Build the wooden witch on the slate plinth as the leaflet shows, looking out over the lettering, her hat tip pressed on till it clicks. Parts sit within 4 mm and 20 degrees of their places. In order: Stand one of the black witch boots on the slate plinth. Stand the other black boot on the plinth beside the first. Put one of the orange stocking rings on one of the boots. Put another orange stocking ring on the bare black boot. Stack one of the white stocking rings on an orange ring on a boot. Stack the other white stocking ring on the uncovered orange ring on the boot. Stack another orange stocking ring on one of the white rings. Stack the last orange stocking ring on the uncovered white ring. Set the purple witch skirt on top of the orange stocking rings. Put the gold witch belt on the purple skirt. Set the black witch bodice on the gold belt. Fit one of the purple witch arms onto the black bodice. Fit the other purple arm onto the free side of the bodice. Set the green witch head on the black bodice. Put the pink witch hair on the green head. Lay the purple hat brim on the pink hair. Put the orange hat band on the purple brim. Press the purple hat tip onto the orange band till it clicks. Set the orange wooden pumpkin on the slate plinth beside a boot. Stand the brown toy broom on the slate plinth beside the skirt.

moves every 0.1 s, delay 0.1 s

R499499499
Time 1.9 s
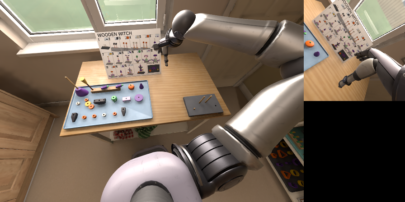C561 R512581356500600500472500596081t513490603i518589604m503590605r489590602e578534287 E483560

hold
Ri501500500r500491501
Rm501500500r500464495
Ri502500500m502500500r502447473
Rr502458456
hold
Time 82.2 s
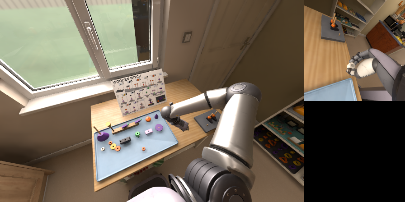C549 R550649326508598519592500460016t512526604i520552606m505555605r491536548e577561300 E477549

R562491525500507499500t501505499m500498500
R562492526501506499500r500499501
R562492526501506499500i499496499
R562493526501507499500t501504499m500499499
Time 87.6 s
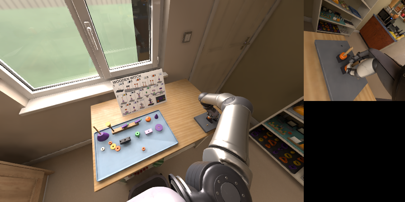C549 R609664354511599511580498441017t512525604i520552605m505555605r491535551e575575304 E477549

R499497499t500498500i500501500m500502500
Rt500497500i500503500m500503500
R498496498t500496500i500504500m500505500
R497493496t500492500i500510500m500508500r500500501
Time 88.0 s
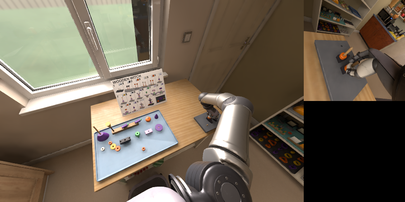C549 R609663354511599511580498441022t512522604i520554606m505557605r491535551e575575303 E477549

R493486491t500494500m500505500r500499503
R487476485500499500500m500503500r500499504
R474473480500495500500
R458477478500488500500r500500502
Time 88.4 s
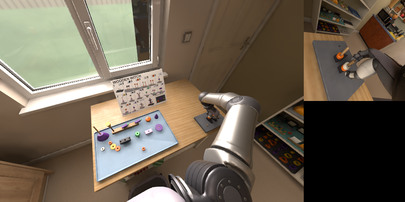C549 R607658350511599511581498441035t512516604i520563606m505563605r491534554e581569298 E477549

R444485478501482500500
R436491480501478500500
R433495481501477500500
R432497481500476500500
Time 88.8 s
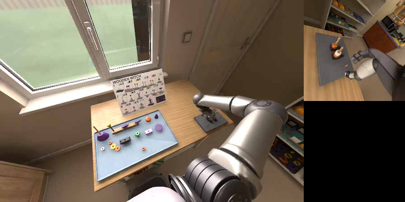C549 R589653344509599514591498459036t512515604i520564606m505564605r491534555e587567291 E477549

R432498481500476500500
R432499481500476501500
R432500481500476501500e477489521
R432501482500476501500e471490525
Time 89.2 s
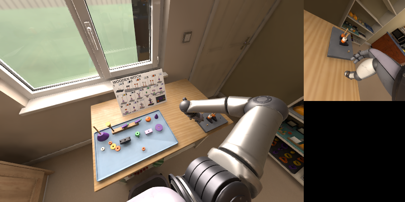C549 R566653338505599516599498486036t512515604i520564606m505564605r491534555e581562296 E477549

R432501483500476501500e466490527
R432502483500476501500e460492529
R432502483500475501500e454494529
R431502484500475501500e452497527
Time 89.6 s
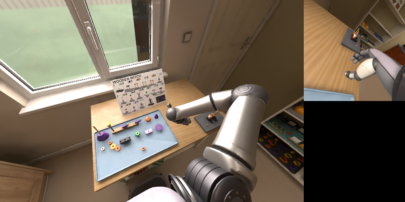C549 R543653332500598517599498514036t512515604i520564606m505564605r491534555e568559306 E477549

R431502483500476501500
R431502483500476501500
R432502482501476501500
R432502480500476501500
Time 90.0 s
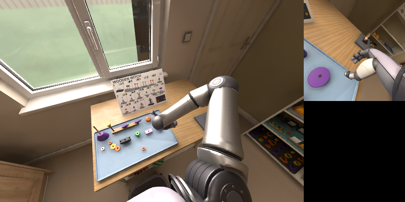C549 R520654327494598517591498541036t512515604i520564606m505564605r491534555e550559314 E477549

R433503479500476501500
R434503478500476501500
R434503478500475501500e447508503
R434503478500475501500e450510500
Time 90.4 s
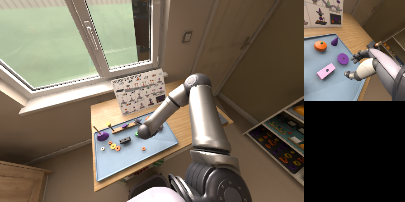C549 R498655321489598515576499565036t512515604i520564606m505564605r491534555e531560317 E477549

R435504478500476501500
R435504478500476501500
R434504479500476501500
R434505480500476501500
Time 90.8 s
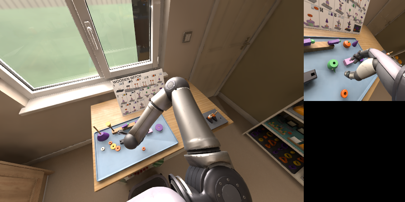C549 R476657314485598511555499583036t512515604i520564606m505564605r491534555e514564315 E477549

R434505481500475501500
R434505481500475501500
R433505481500475501500
R433506481500476501500
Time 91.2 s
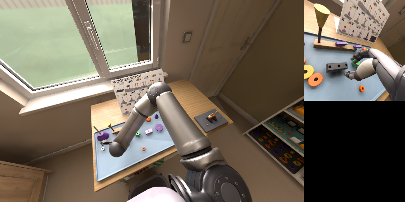C549 R454658307482598506529499596036t512515604i520564606m505564605r491534555e500567310 E477549

R433507481500476501500
R434507481500476501500e470514481
R439509483500478501500e474517482
R448512485500481501500e478521484
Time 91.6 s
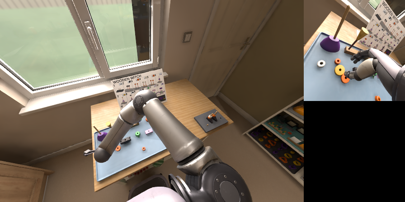C549 R431661301480598501502500600036t512515604i520564606m505564605r491534555e489571304 E477549

R461516489500485501500
R477518493e494527494
R490516497
R497510499
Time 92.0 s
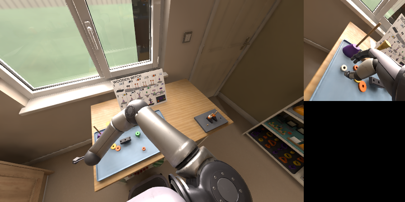C549 R419667298480598497486500599036t512515604i520564606m505564605r491534555e486579301 E477549

hold
hold
hold
hold
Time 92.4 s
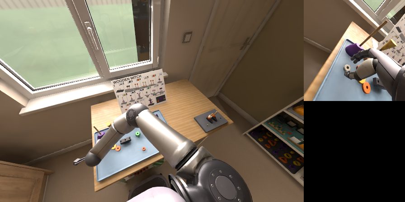C549 R418669298480598497485500599036t512515604i520564606m505564605r491534555e486581300 E477549

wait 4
R501500500
hold
hold
hold
R501508502500499500500
R501516504
R501520503e502517499
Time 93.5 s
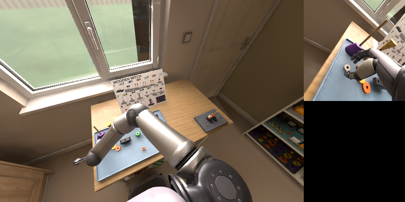C549 R419670298480598497485500599036t512515604i520564606m505564605r491534555e486582301 E477549

R501518501e504518500
R500512500e503513500
hold
hold
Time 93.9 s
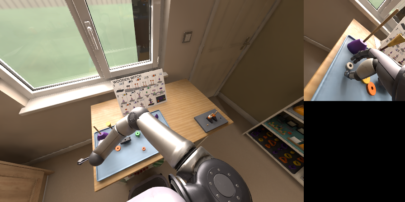C549 R419675299480598497485500599036t512515604i520564606m505563605r491534555e486587300 E477549

hold
Rt500504500i500494500m500496500
Rt500505500m500495500
Rt500505500i500493500
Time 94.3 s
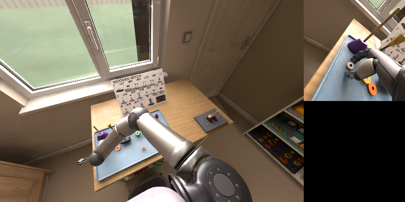C549 R419675299480598497485499599030t512518604i520559606m505562605r491534555e486586300 E477549

Rt500504500i500494500m500495500
Rt500504500m500495500
Rt500504500m500495500
Rm500494500
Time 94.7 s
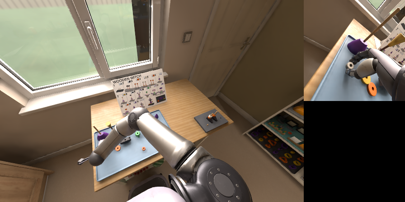C549 R419675299480598497485499599022t512523605i520554606m505559606r491534555e486586300 E477549

Rt500502499i499496499m500498499
R500501498499500500500t501506498i499494498m500497498r500500499
Rt501510497i499492498m500496498r500500497
R500498499
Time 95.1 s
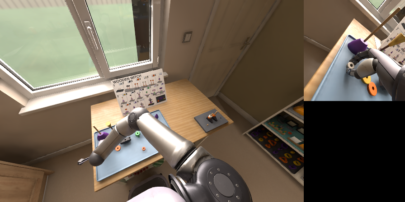C549 R419675299480598497485500599017t512525604i520553605m505555604r491534554e486587300 E477549

R501487500i499493498m500497499
R503475501500501500500t502509498i499492498r500500498
R517467505500506500500m500497500r500500498
R533466509500511500500i498492498r500500498
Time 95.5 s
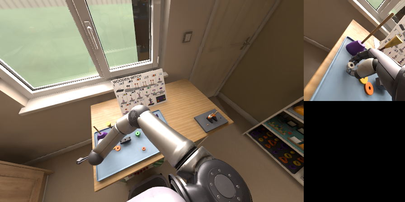C549 R420669299480598497486500599016t512525604i521553606m505554604r491534551e488582302 E477549

R550472513500517500500
R560479516500520500500t502508498i499493498m500499499r500501498
R565484517500522500500t502506499i499494498
R568487518500523500500t502505499m499500500r500501498e541487521
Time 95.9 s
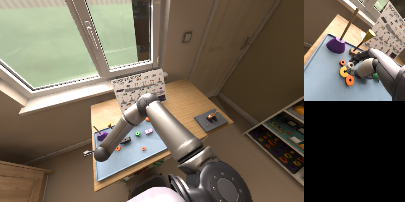C549 R438661304479598501507500600016t512525604i520552606m506553604r491535549e498574310 E477549

R568489518500524500500t502505499r500501499e543490519
R569490519500524499500m500501500e545490517
R568490520500524499500i499495499e546490514
R568490520500523499500t501505499r500500501e548490511
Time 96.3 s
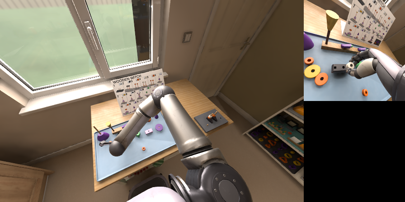C549 R461658311480598507534501594017t512524604i520553606m505554604r491536548e513570316 E477549

R567490520500523499500t501506499m500499500e550490508
R567491521500524499500e555490506
R566491523500524500500i499494498
R566491524500524500500t501505499
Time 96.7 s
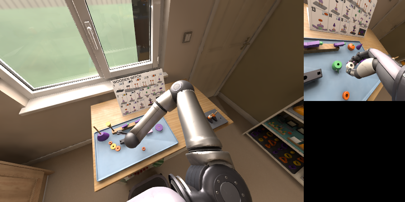C549 R484655319483598512558501581016t512524604i520553606m505553604r491536549e531567318 E477549

R565491524500524499500t501504499
R565491524500524499500t501503499i500495499m500501500r500499501
R565492522500523499500i500496499r500499502
R566492521501522499500e561498480
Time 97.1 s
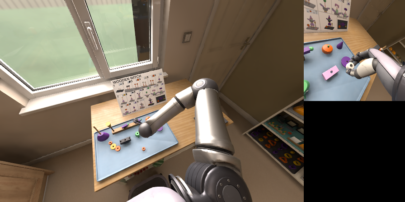C549 R506652327487598516578501562017t512523604i520552606m505554604r491535550e551563315 E477549

R567492519501522499500t502505499i499496499e561501475
R568492517501522500500t502507499i499495499m500499500e559504470
R568493515500523500500t502508498i499494498r500500499
R568493513500523500500m500498500r500501498
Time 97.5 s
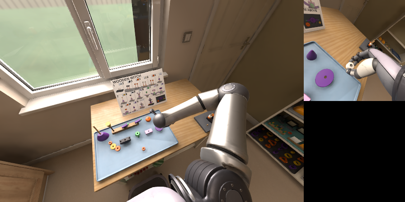C549 R530649334491598519592500540016t513524604i521552606m505554604r491535551e571564305 E477549

R568493512500523499500t501506499m500499500
R568494511500523499500t501504499i499494498
R568494512500523499500r500500501
R568494513500523500500i499496499m500501500r500499501
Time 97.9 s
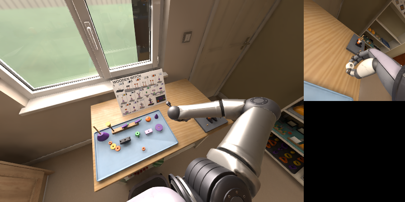C549 R553647338497598520599500514017t512523604i521552606m505553604r491536549e587569292 E477549

R568495514500523500500t502504499r500499502
R568495515500523499500
R567495517500523499500t502505499i499495499
R567495518500523499500t501507499m500499500
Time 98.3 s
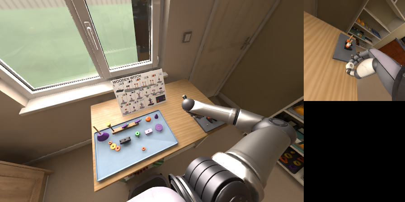C549 R576646344502598520599501487017t513524604i521552606m505554604r491535551e594579281 E477549

R567495519500523499500i499494499r500500499
R568496519500523499500i499494498r500501498
R567496519500523499500t501504499
R566497518500523499500t501503499i499495498m500501500r501500500
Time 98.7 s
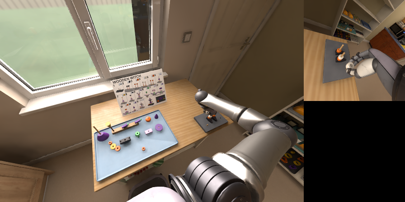C549 R599645350507598518592500461016t513524605i521552606m505553605r491536549e593577283 E477549

R559499517501521499500r500499502
R549502515501517499500t501503499i499497499
R532507511502511499500r500499502
R517511507501506499500t501506499i499496499m500499500r500500501
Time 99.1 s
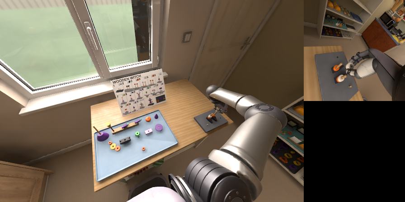C549 R617646355511598516582500443018t512523604i520552606m505554605r491534551e586571293 E477549

R507510503501503499500t502509498i499494498m500498499r500500499
Rt502510498r500501498
Rt502508498
Rt501507498m500499500r500501498
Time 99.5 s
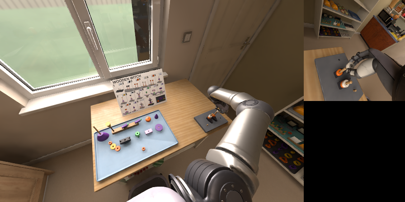C549 R619649356512598516580500441016t513525604i521552606m505553604r492535550e583571296 E477549

hold
Rt501506499
Rt502506499
hold
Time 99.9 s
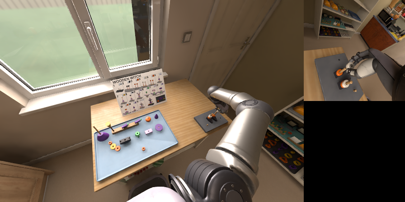C549 R619649356512598516581500441016t512524604i521552606m505553604r492536549e583571296 E477549

Rt502505499i499495499m500501500
Rr500500501
Rt501504499r500499501
Rr500499502
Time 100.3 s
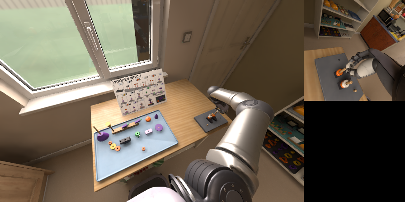C549 R619649356512598516581500441017t513524604i521552606m505554604r492535550e583571296 E477549

Rt501503500i499495499
Ri499496499
Rr500500501
Ri499497499r500500501
R498498498t501503499m500501501r500500502
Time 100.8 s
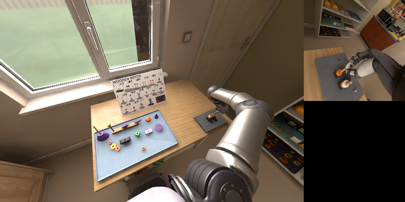C549 R619649356512598516581500441018t513523605i521552606m505554604r492535551e583571296 E477549

hold
hold
Rt501502499r500499501
hold
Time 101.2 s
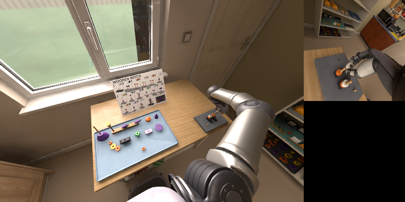C549 R619649355512598517581500441018t513523605i520552606m505555605r492535553e583571296 E477549

Rt501503500
Rt501507499m500499499
R499501501500500501500t501509498i499496499m500498499r500501498
R500504503t501507498r500500498
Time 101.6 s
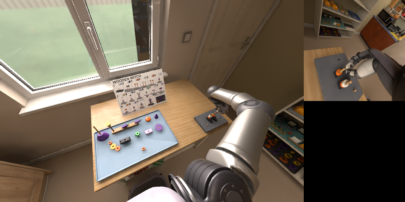C549 R619649355512598516580500441017t513523605i520552606m505554605r492534553e583571296 E477549

R500506505t501505499r500500498
R499507503501500501500t501504499r500501499
R499507502
R499508500t501503499m500501500
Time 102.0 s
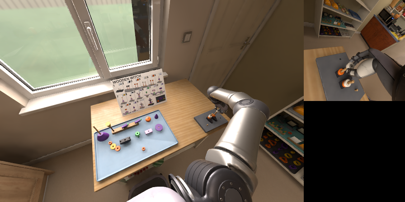C549 R619651357511598517580501441017t512524604i520552606m505554604r492535551e581572298 E477549

R500512499500500500500t501503500r500500501
R499519499
R499523499t501506499m500499500
R499523499t501505499m500499500
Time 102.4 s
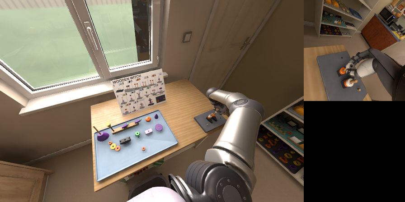C549 R619656357511598517580501441018t512523605i520552606m505554604r492535552e579575301 E477549

R499519499t501504499
R499513499t501503499i500496499m500501500
R499508499i500497499
Rt501502500r500499501
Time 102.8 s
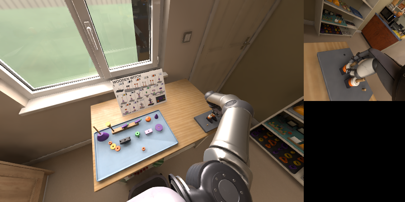C549 R619663357511598517581501441017t512523605i520552606m505554604r492535552e576579302 E477549

Rt501503500
Rt502506499i499496499m500499500
Rt501505499
Rt501504499
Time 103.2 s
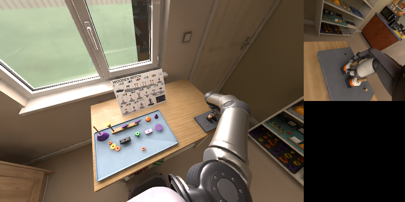C549 R619663357511598517580501441017t513523605i521552606m505554604r492534553e576579303 E477549

Rt501502499i499497499
Rt500501500i500499500
R499498499t500499500i500501500m500501500
R499497499t500498500i500502500m500503500
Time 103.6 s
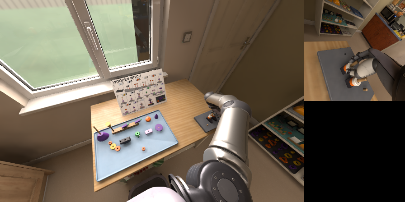C549 R619663357511598517580501441018t512523605i520552606m505554604r492534553e576579303 E477549

R499496499t500497500i500503500m500505500
R499492498t500496500i500505500m500505500
R497486496t500493500i500511500m500508501r500500501
R492474493500501500500t500495500i500509499m500505501r500500502
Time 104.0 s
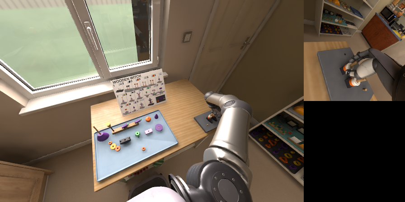C549 R619662357511598517580501441026t512519605i520557606m505559604r492534553e577577301 E477549

R484466489500502500500r500500502
R467469482500506500500i499501499m500501500
R450479476500510500500r500500501
R438490473500514500500e511495487
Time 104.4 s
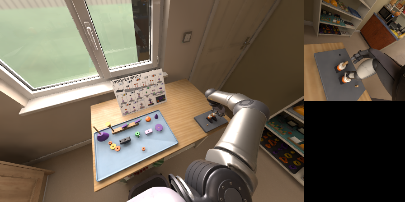C549 R612653353511598517578502437036t512515605i520564605m505563605r492534555e584571295 E477549

R433496471500515499500e504499496
R431499471499515500500
R431500470499515500500
R431501470499516500500
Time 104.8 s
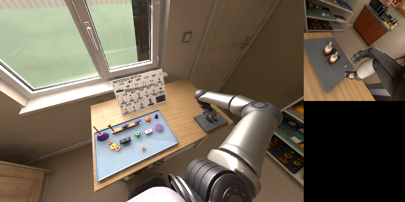C549 R591651343514598515567501425036t512515605i520564605m505564605r492534555e585570294 E477549

R431502470499516500500
R431503470499516500500
R431504470499516500500
R431505470499516500500
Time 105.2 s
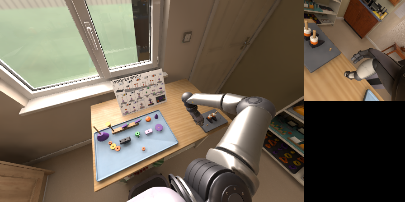C549 R568652334517598512552501415036t512515605i520564605m505564605r492534555e579567299 E477549

R431506470499516501500
R430506470499516501500
R430506470499516501500
R430507469499516500500
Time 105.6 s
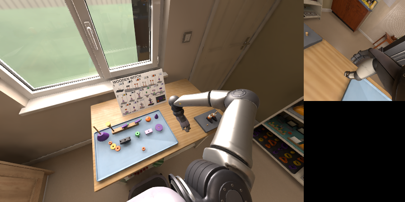C549 R546653324519598508536501407036t512515605i520564605m505564605r492534555e570566307 E477549

R430508469499516500500
R430508469499516500500
R430509470499516501500e462512517
R431509470499516501500
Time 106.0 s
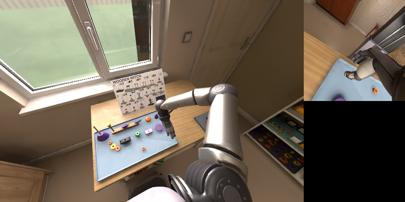C549 R523656315521598505520501402036t512515605i520564605m505564605r492534555e557568313 E477549

R431510469499516501500
R431511469500516501500
R432513470500515501500
R439516473499514501500
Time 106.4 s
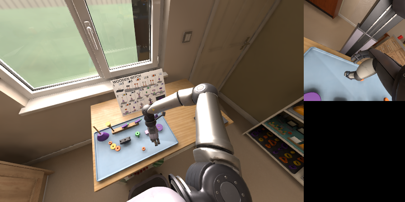C549 R501659305521598501502501400036t512515605i520564605m505564605r492534555e543572318 E477549

R449518478499512501500
R466521484
R481520490
R492515495500502501500
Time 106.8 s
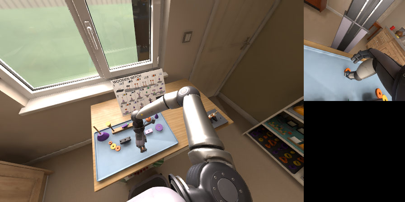C549 R486665299521598498490500400036t512515605i520564605m505564605r492534555e533577318 E477549

hold
hold
R499500499
hold
